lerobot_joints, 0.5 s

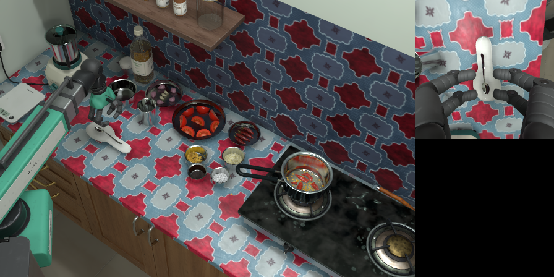R joints 31 45 45 -7 -92 -162, 514 -316 938, -10 -9 -99, -65 76 -1, 23, tips 18 -20 130, 18 20 131, -18 20 130, -18 -20 130. Torso joints 852. Camera -875 -470 2481, 62 -10 -78, -16 -99 0
{"j1.pos": 31.0, "j2.pos": 44.7, "j3.pos": 44.7, "j4.pos": -7.4, "j5.pos": -92.1, "j6.pos": -161.6, "grip.pos": 19, "thumb_x.pos": 18.1, "thumb_y.pos": -19.7, "thumb_z.pos": 130.3, "index_x.pos": 18.4, "index_y.pos": 19.7, "index_z.pos": 130.8, "middle_x.pos": -18.4, "middle_y.pos": 20.1, "middle_z.pos": 130.4, "ring_x.pos": -18.4, "ring_y.pos": -19.6, "ring_z.pos": 130.3, "t1.pos": 851.7}

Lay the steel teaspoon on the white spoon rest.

{"j1.pos": 31.3, "j2.pos": 43.3, "j3.pos": 43.3, "j4.pos": -6.8, "j5.pos": -91.5, "j6.pos": -161.5, "grip.pos": 20, "thumb_x.pos": 18.1, "thumb_y.pos": -21.2, "thumb_z.pos": 130.3, "index_x.pos": 18.4, "index_y.pos": 21.3, "index_z.pos": 130.8, "middle_x.pos": -18.4, "middle_y.pos": 21.6, "middle_z.pos": 130.4, "ring_x.pos": -18.4, "ring_y.pos": -21.2, "ring_z.pos": 130.4, "t1.pos": 869.8}
